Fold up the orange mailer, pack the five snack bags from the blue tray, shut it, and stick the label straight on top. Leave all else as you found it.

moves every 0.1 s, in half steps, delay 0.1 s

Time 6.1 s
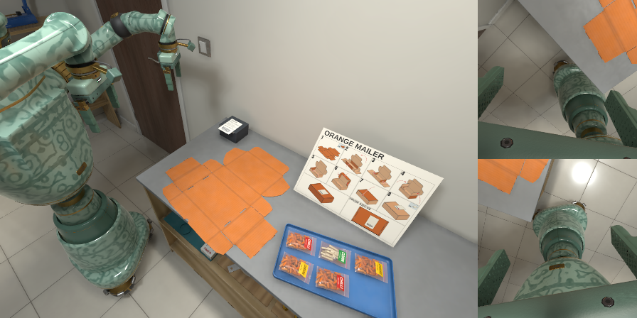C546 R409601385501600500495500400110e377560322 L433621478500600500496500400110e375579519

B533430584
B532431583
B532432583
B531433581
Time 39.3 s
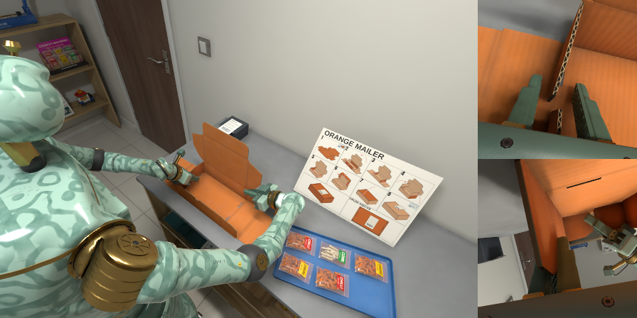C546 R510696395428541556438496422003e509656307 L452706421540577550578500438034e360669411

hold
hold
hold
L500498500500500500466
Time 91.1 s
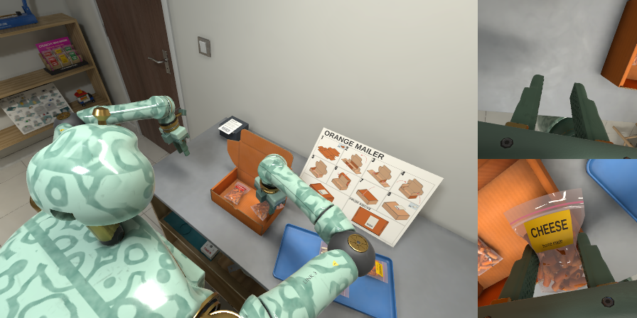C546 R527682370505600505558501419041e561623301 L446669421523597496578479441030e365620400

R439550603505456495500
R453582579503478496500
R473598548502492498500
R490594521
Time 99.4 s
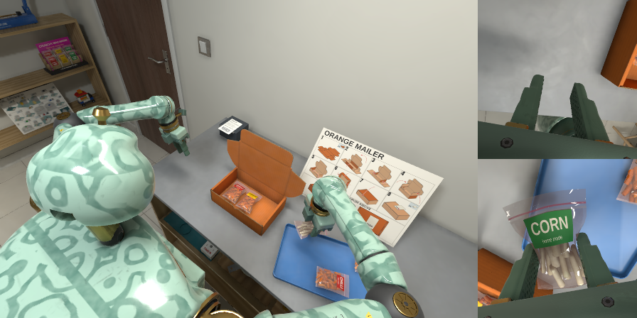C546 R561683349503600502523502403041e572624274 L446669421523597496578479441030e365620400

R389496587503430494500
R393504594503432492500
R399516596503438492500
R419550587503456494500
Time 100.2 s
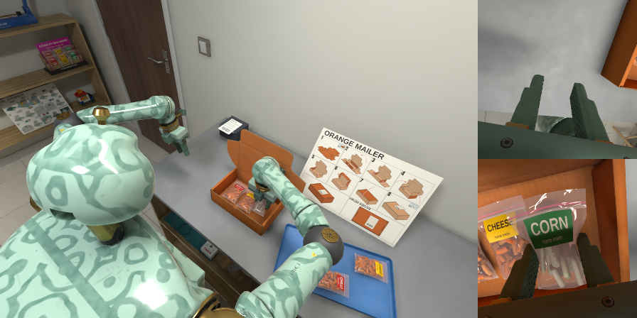C546 R527699381506600507579500439041e552636310 L446669421523597496578479441030e365620400

R504542499
R504518499
hold
hold
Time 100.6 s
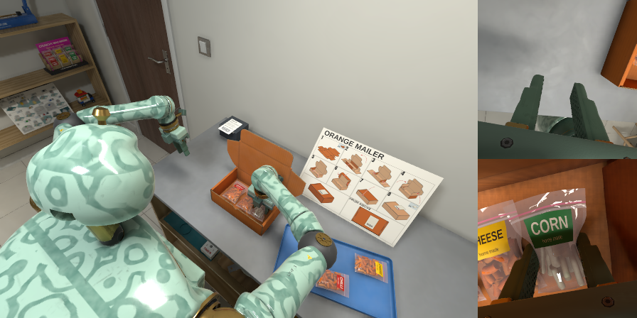C546 R527707381506600508579500439041e550642310 L446669421523597496578479441030e365620400

hold
hold
hold
hold
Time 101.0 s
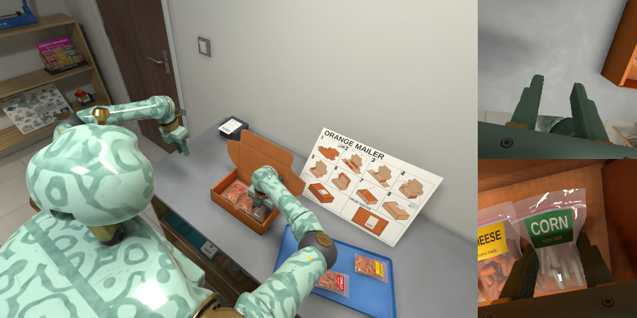C546 R527707381506599508579500438041e550642310 L446669421523597496578479441030e365620400

hold
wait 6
R498500500500500500525
hold
hold
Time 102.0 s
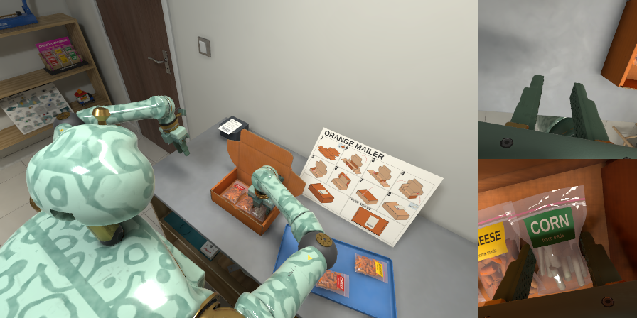C546 R527708381506599508579500438063e550642310 L446669421523597496578479441030e365620400

hold
R500496498
R500480498
R501458496
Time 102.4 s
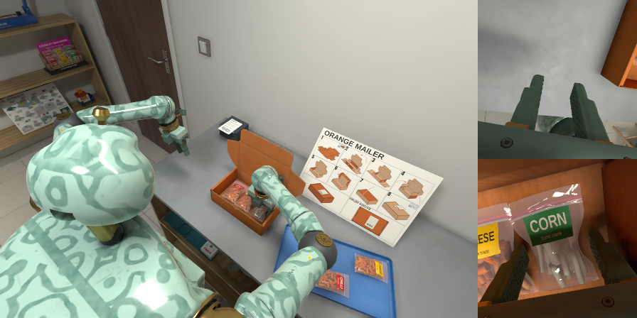C546 R527707381506599508579500438066e550642310 L446669421523597496578479441030e365620400

R506418489
R514388476500502500500
R536394448498512502500
R558424415495528505500
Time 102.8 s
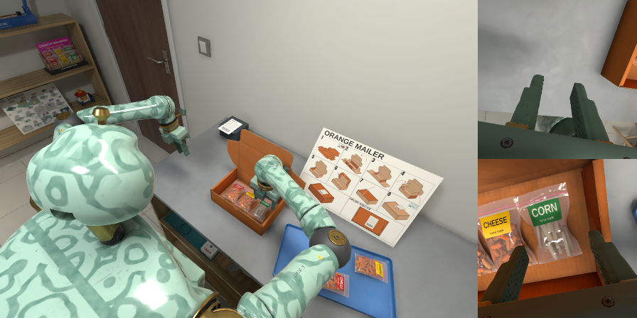C546 R529689377506599509578501437066e554633308 L446669421523597496578479441030e365620400

R578460396494548509500
R585488389492564509500
R588504386492574509500e547492387
R587508388495578507500
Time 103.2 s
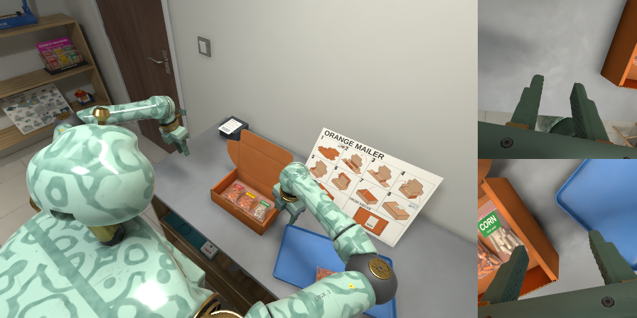C546 R545682356503600504550502413066e567624289 L446669421523597496578479441030e365620400

R588514386495576505500
R586520386495570505500
R584528385495562503500
R579532388498554502500
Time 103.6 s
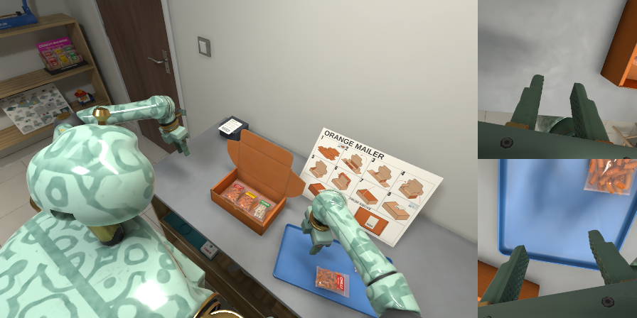C546 R563685333500600501499501400066e573624264 L446669421523597496578479441030e365620400

R564528406498542500500
R545520429498530500500
R525512462500516500500
hold
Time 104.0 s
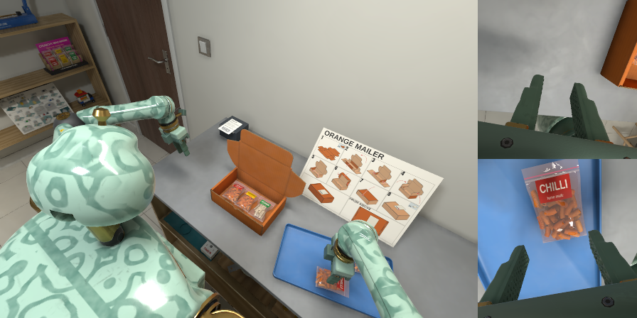C546 R576691315500600501471501404066e572625244 L446669421523597496578479441030e365620400

R500500498
hold
R500500498498500500507
R513522496
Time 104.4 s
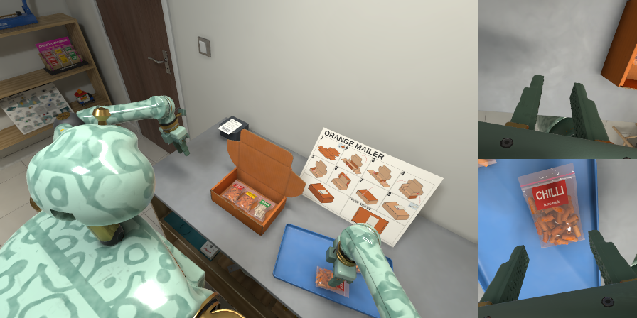C546 R576691314500600501471501404068e571625242 L446669421523597496578479441030e365620400

R524546492500500500500
R524566492
R515572495
R507558497
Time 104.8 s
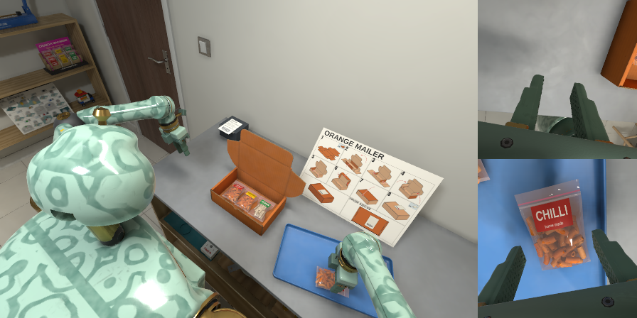C546 R580702313500600500471500404073e571627243 L446669421523597496578479441030e365620400

R500536500
R500516500
hold
hold
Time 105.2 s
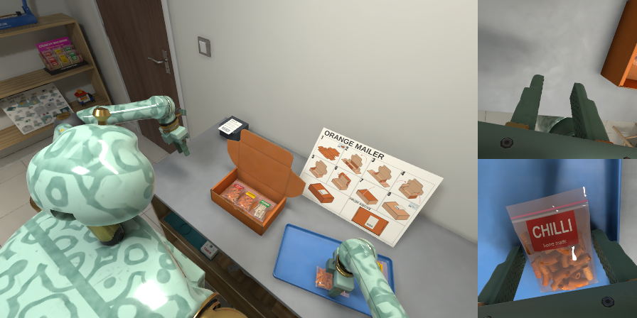C546 R581708313500600500471500404073e571631245 L446669421523597496578479441030e365620400

hold
R498498498500500500471
hold
hold
R500500500500500500497
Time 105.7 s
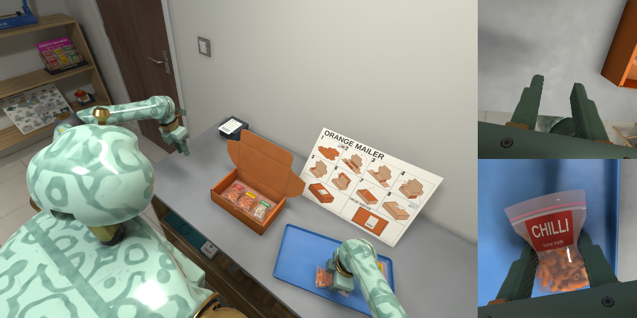C546 R581708313500600500471500404045e571631244 L446669421523597496578479441030e365620400

hold
hold
hold
hold
R500496500
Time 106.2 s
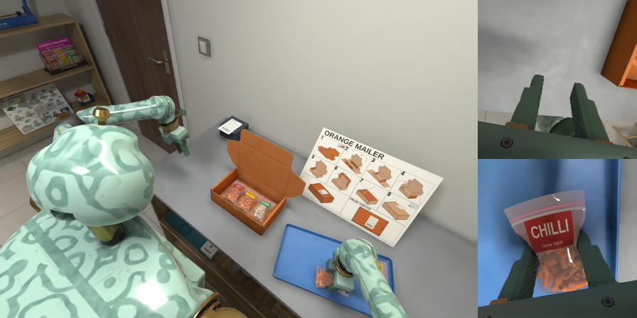C546 R581708313500600500471500404042e571631245 L446669421523597496578479441030e365620400

R500488500
R498470500
R498444500
R500424498
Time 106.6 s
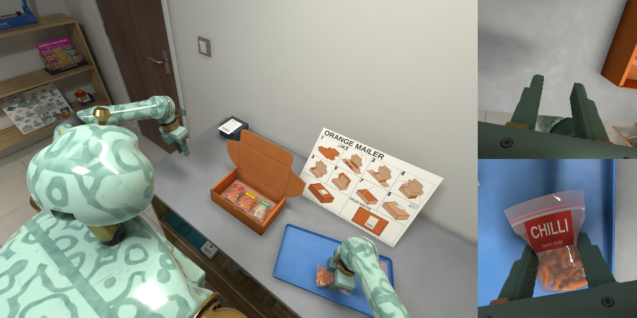C546 R580704313500600500471500404042e571630244 L446669421523597496578479441030e365620400

R500418500
R500432500
R500464500
hold
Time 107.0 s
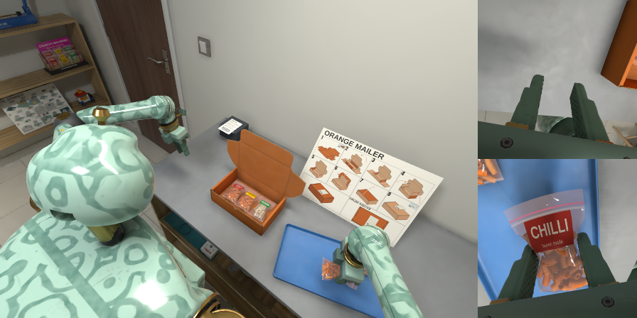C546 R581689313500600501471501404042e571625242 L446669421523597496578479441030e365620400

hold
hold
R475492524500488500500
R450486550500476500500
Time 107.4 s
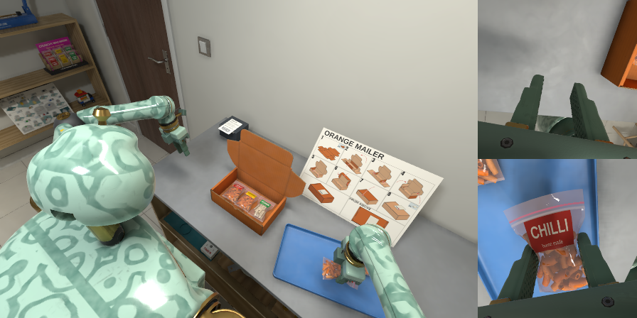C546 R580689313500600500471500404042e571625242 L446669421523597496578479441030e365620400

R427482576500466500500
R412480592500460500500e507494593
R407480599500458498500e503490608
R407480599502458498500
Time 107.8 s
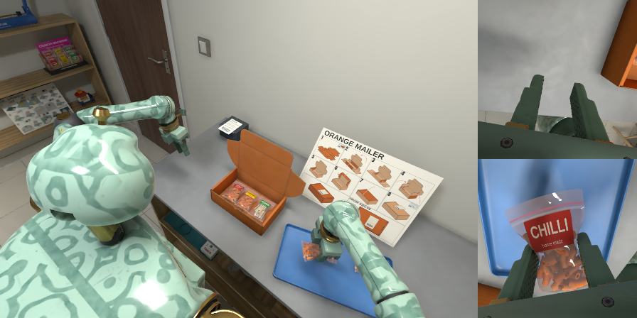C546 R565685330500600500497500400042e573624256 L446669421523597496578479441030e365620400

R407484599502458498500
R406486601505458497500
R406490603505458497500
R406492603505458497500
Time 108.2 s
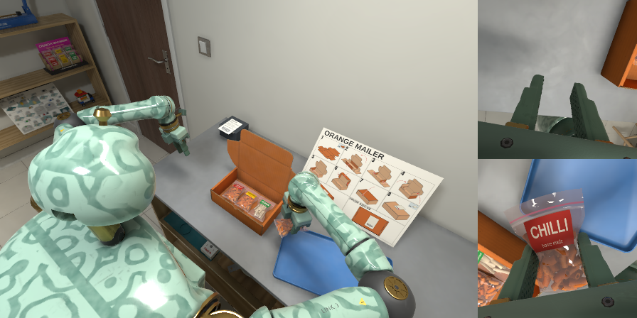C546 R545683352502600502527501404042e570623280 L446669421523597496578479441030e365621400

R406494603505454495500
R406496603505450495500
R408502603505448495500
R410508604505448495500e412528594
